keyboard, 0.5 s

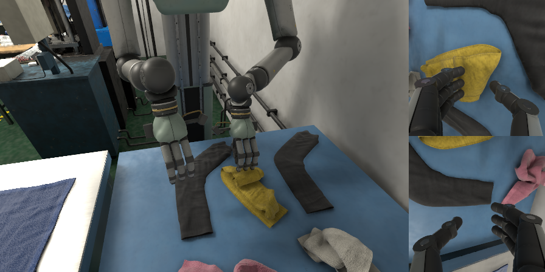R -74 396 366, 14 93 -35, 33 -37 -87, 50, tips 0 -35 145, 23 32 146, 0 33 147, -23 33 146. L 111 490 478, 3 90 -44, -26 43 86, 43, tips 0 31 145, 23 -29 147, 0 -29 147, -23 -29 147. Base. Camera 1378, -1 62 78, 100 2 0

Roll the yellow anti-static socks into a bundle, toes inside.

L> d1 f18 s4 x1
